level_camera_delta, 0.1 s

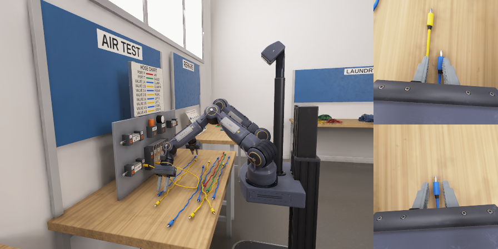R 54 472 1739, 17 82 55, 96 0 -29, 26. L -141 480 1077, -16 82 -55, -96 0 29, 26. Base. Camera 511, 0 14 99, 100 3 0

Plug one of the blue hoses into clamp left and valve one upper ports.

R500501500 L489501503500500500500 B500500500
